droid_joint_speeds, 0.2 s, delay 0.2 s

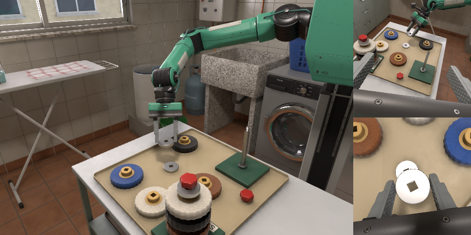R joints 45 72 -57 95 -92 50 -23, 619 -450 99, 43 33 -84, 61 -79 0, 51. L joints 58 39 -38 104 110 -66 141, 592 78 392, 5 -93 -36, -100 -4 -4, 110. Torso joints 710. Base. Camera 1185 -3 533, -73 -52 -44, -58 82 -1

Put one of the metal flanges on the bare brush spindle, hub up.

[0.16, -0.01, 0.07, 0.50, -0.05, 0.30, 0.16, 0.63, 0.00, 0.00, 0.00, 0.00, 0.00, 0.00, 0.00, 0.00, 0.000, 0.000, 0.000, 0.00]
